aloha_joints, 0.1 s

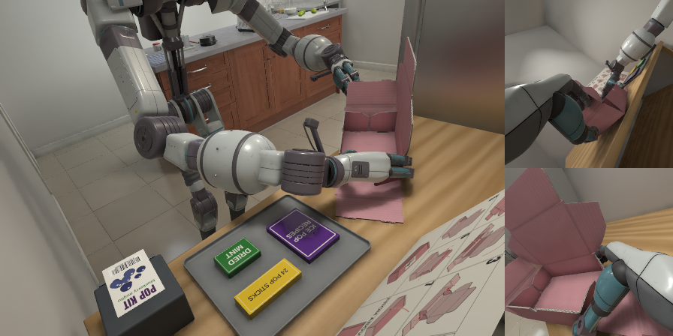R joints 51 11 -23 62 83 -68 -2, 779 43 926, -42 76 -50, 88 48 -1, 119, tips 19 -22 146, 30 144 143, 6 143 148. L joints -4 49 -2 119 109 -16 -82, 580 276 980, 72 -30 -63, -37 60 -71, 51, tips 22 -24 153, 30 -95 154, 5 -95 153. Torso joints 546. Base. Camera 1120 -558 1363, -68 49 -54, 65 75 -14
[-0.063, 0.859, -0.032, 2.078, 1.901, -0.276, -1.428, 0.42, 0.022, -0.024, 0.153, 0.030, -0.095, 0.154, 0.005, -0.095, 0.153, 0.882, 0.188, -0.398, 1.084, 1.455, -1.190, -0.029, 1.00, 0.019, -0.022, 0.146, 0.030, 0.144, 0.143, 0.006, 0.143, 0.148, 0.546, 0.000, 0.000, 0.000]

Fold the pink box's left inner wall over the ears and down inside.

[0.047, 0.990, -0.191, 2.078, 1.837, -0.184, -1.269, 0.42, 0.021, -0.018, 0.154, 0.030, -0.098, 0.155, 0.006, -0.099, 0.155, 0.882, 0.186, -0.403, 1.085, 1.450, -1.191, -0.019, 1.00, 0.021, -0.002, 0.152, 0.030, 0.137, 0.147, 0.005, 0.127, 0.151, 0.546, 0.000, 0.000, 0.000]
